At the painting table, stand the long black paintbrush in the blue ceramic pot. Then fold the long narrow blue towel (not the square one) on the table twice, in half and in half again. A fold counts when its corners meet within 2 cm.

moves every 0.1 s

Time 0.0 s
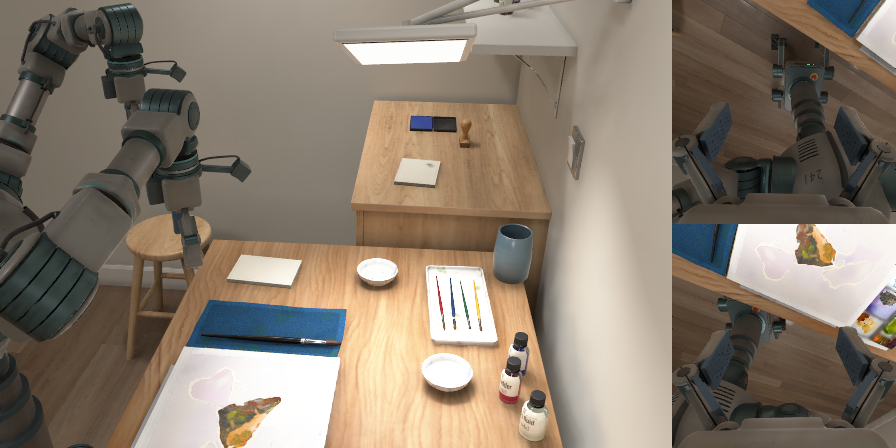C529 R440631478499600501535501406096e417596403 L401618559500600500534500406096e347585615

R499499500 L499499500
R499502501e511512502 L499502500e512513505
R500509501e525534505 L500509500e529535512
R502518501499500501500e533552508 L502518502500500501500e541553514
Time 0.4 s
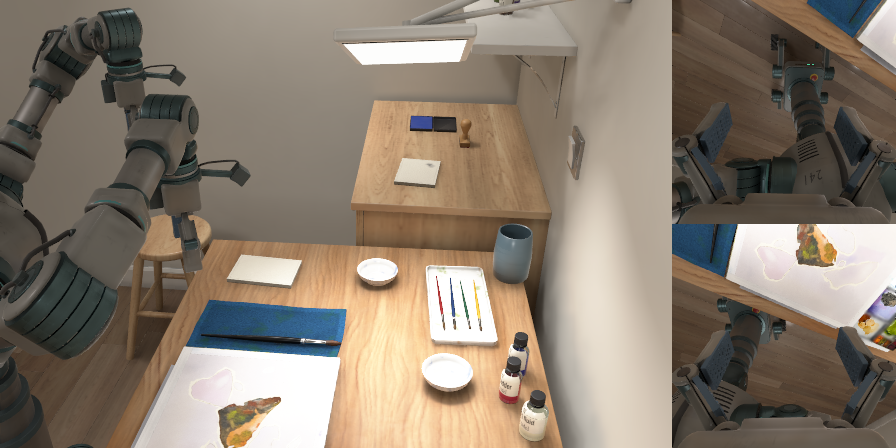C529 R440634478500600501535501406096e422602404 L401621559500600500534500406096e353591618

R503525501e534559510 L503525502e543560512
R501528500e531558510 L501528501e538557508
R498525499e521546507 L498525500e525543505
R497521499e512532504 L497521499e514530503
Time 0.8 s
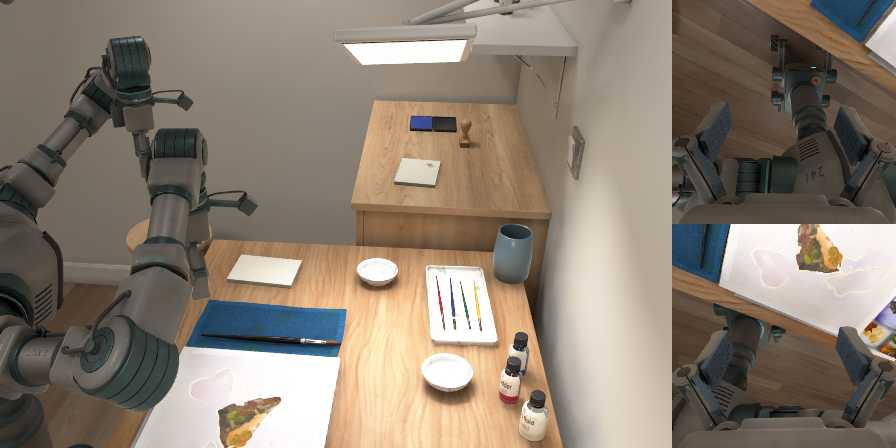C529 R441645478499600500535501406096e434626407 L402632560499600500534500406096e367614622

R497517500e507523502 L497518499e509523502
R497516500e506521502 L497517499e507521502
R497512500500500500500e506519502 L497512499e506519501
R497503500501500499500 L496503499500500499500e504510500
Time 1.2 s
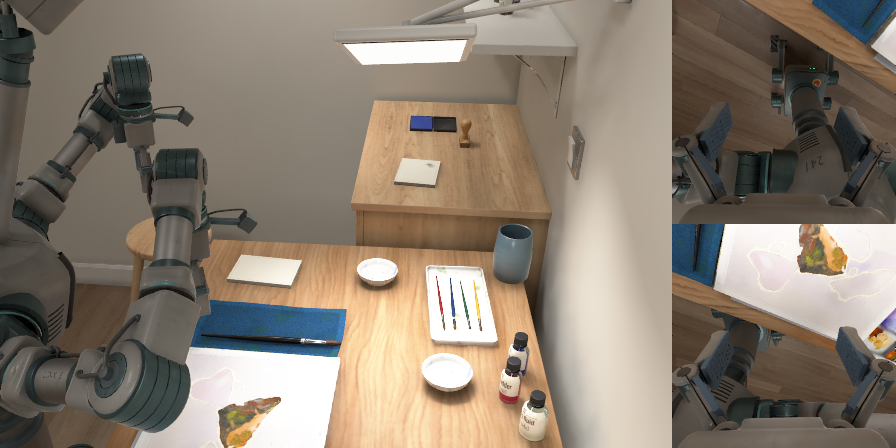C529 R440653478499600500535501406096e437635408 L402640560499600500534500406096e370623623

R497497500
hold
hold
hold
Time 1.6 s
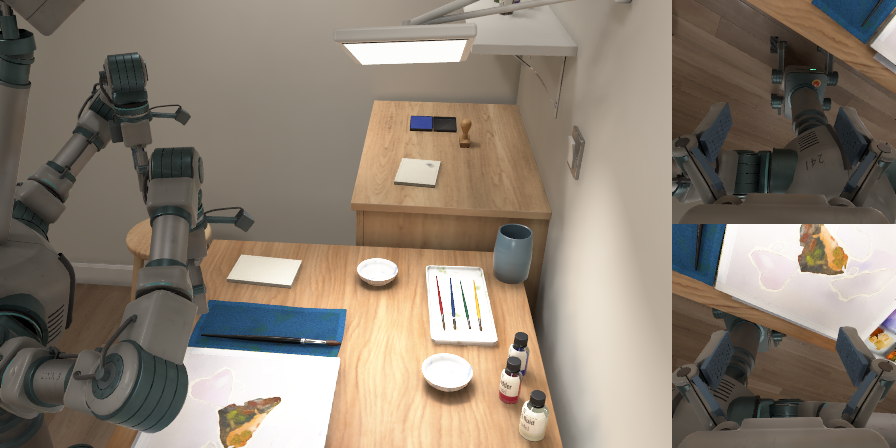C529 R440652478500600501535501406096e436635407 L401639559500600500534500406096e370623623

R500500500 L500500501
B502504494
B505511482
R499499502 B510520467
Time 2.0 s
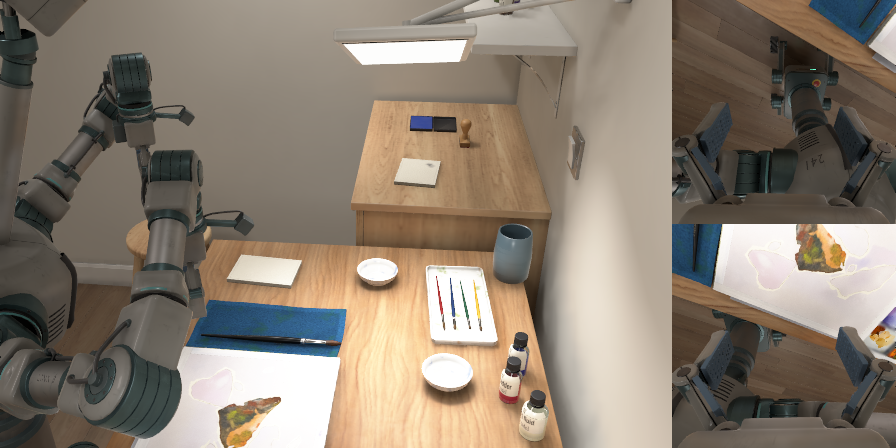C529 R439652476500600501531501405096e434635407 L403639559500600501531501405096e373623624

R499499504499500500500 B514528453
B518535442
B520540435
B522542430
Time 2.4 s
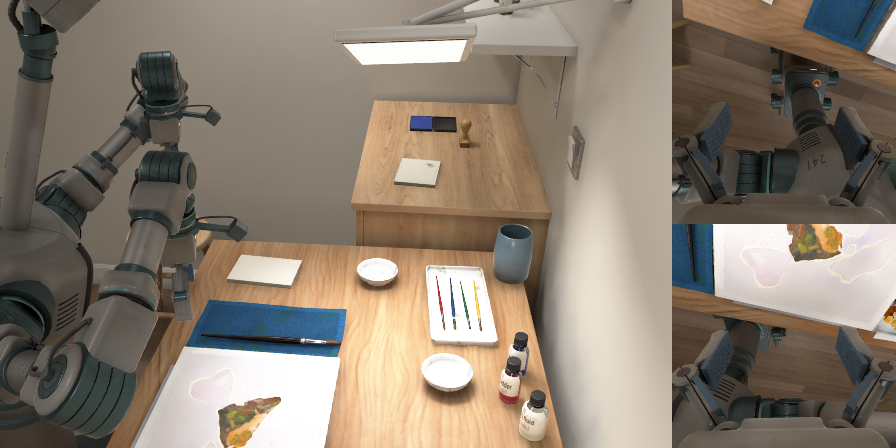C529 R437652475500600501516501401096e421635407 L414639563500600500516500401096e396624631

B523542429
B522540431
B520537436
B517532445
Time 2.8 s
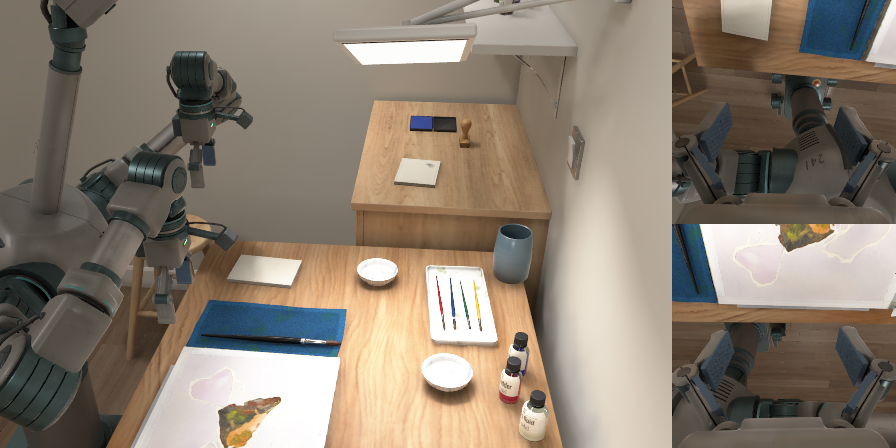C529 R433652473500600501493500400096e403635409 L431639564500600500493500400096e426623633

B513525457
B508517471
B504509485
hold
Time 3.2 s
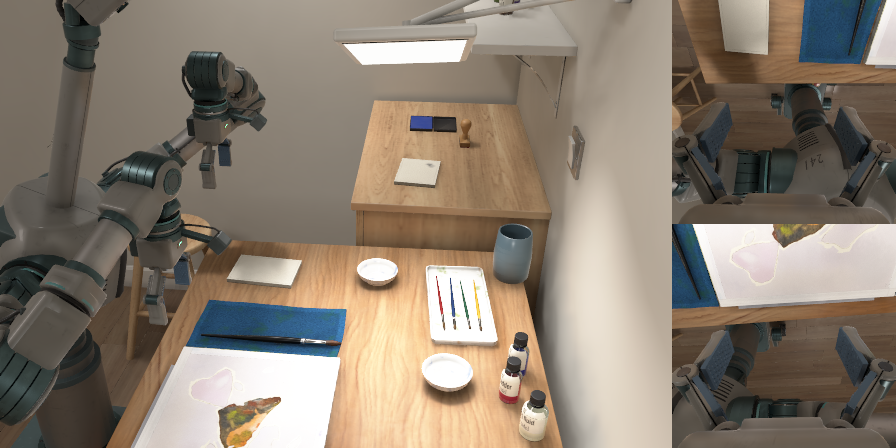C529 R432652473500600500486500401096e395635411 L437639563500600500485500401096e440623632

R498499498
hold
hold
hold
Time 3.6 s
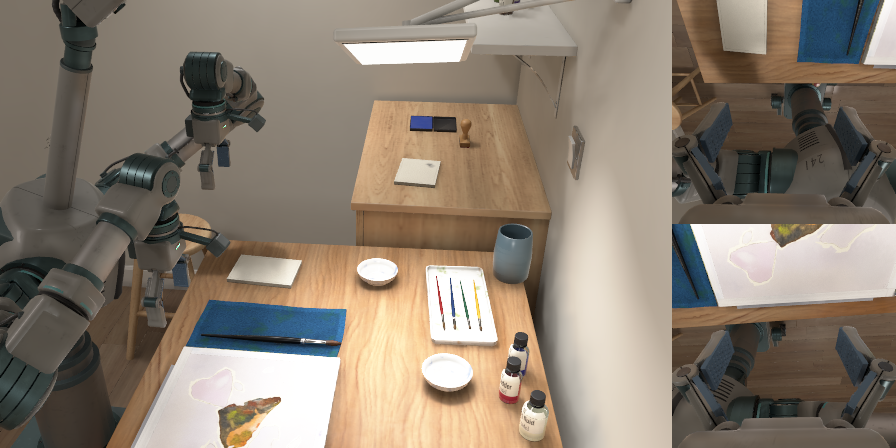C529 R432652472500600501486501401096e395635411 L436639562500600500485500401096e439623632

hold
hold
hold
hold
hold
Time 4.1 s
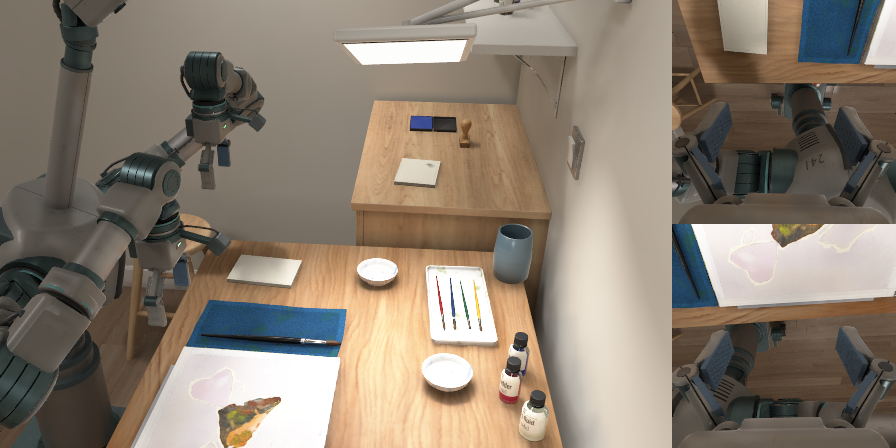C529 R432652472500600501486501401096e395635412 L436639562500600500485500401096e439623633

L497501499499499502500
L493503496498497505500
L490505493498496509500
L487506490497494512500
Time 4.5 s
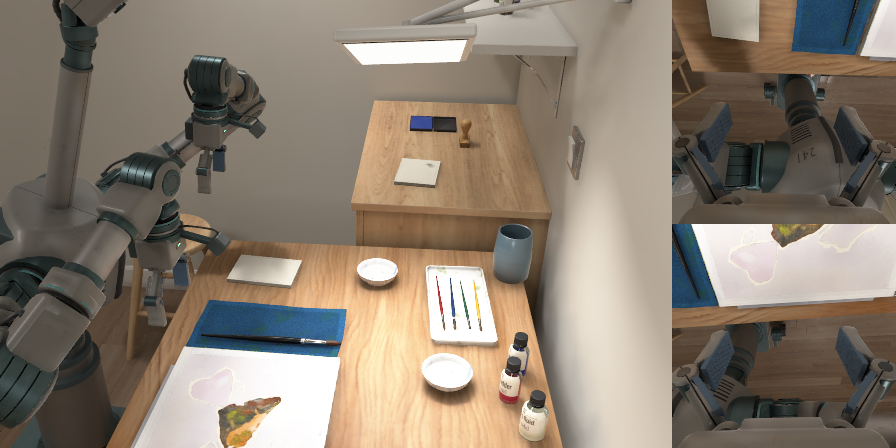C529 R432652472500600501486501401096e395635412 L433641560490600498490497401096e440624632

L483507487497492515500
L479507485497490519500e507510498
L476506483498487524500e507510497
L474503481499484528500
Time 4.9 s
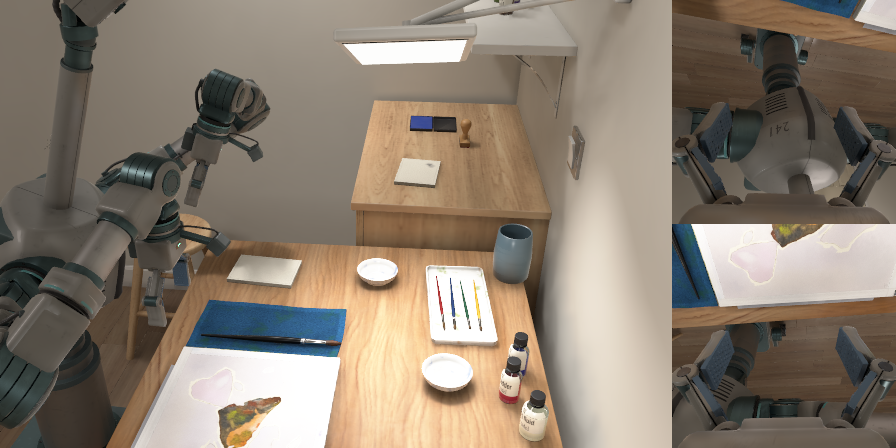C529 R432652472500600501486501401096e395635412 L424645552461592490510493401096e443627631

L472498479500482531500
L472492477503480535500
L474486474507477540500
L479480472512476544500e510520497
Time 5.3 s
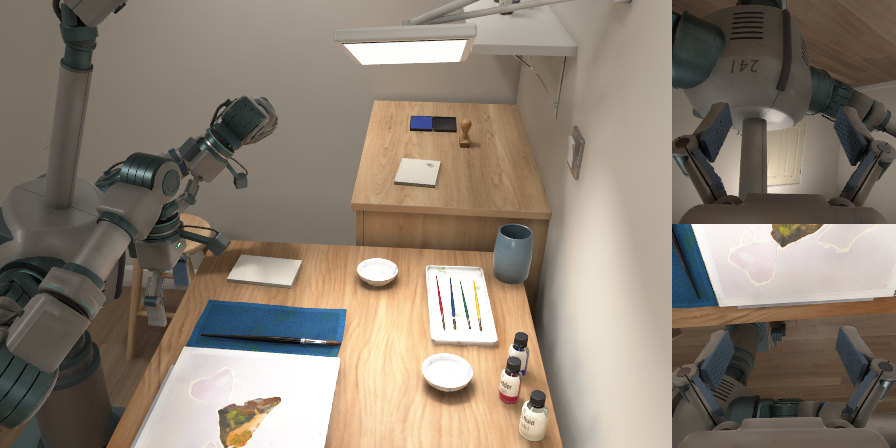C529 R432652472500600501486501401096e395635412 L413641541424561477539515409096e447635629

L487474470516476548500e509521498
L497470467521475552500e510523496
L511469463526476556500e510525495
L526472461530479559500
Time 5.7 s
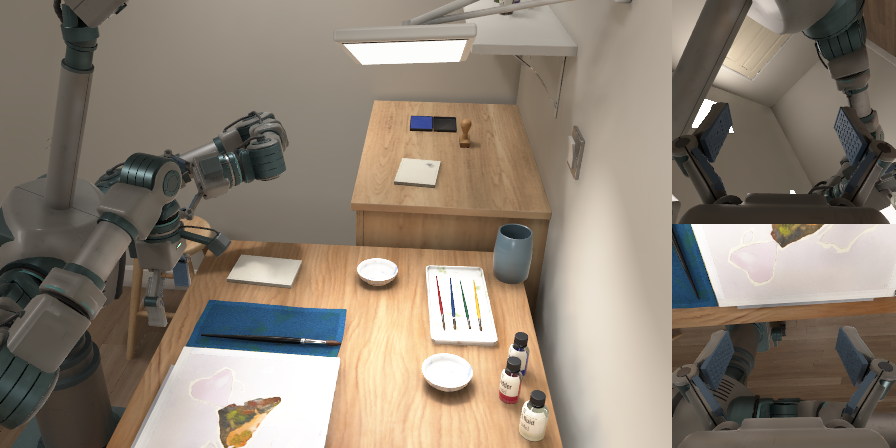C529 R432652472500600501486501401096e395635412 L415629526410503457531574440096e451643627

L540479459534481563500
L554492457537484567500
L566510456539488571500e507531496
L573530456540491574500e505528497
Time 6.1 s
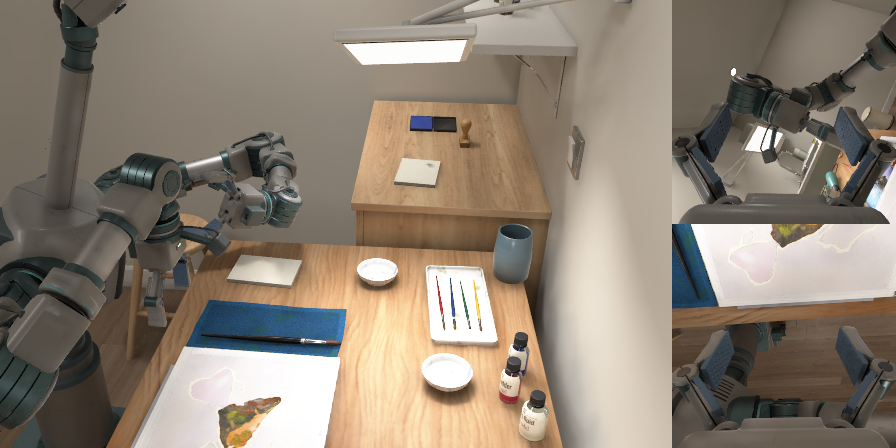C529 R432653472500600501486501401096e395635412 L440629507445458428447585491096e454655625

L574551457540493576500e505529494
L567568458540492574500e504524492
L555574460539490563500
L539565464537489546500
